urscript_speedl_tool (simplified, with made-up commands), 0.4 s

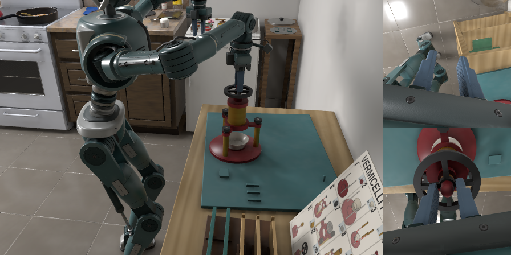R 151 493 1123, -1 100 -1, 6 -1 -100, 26. L 28 474 1677, 0 100 0, 85 0 -53, 31. Base. Camera 1608, -1 50 86, 100 1 0

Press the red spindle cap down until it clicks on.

right: speedl(in_tool([0.000, 0.000, -0.005, 0.00, 0.00, 0.00]), a=5)
right: rq_move(255)
left: speedl(in_tool([0.000, 0.000, 0.000, 0.00, 0.00, 0.00]), a=5)
left: rq_move(184)
set_base([0.000, 0.000, 0.000])
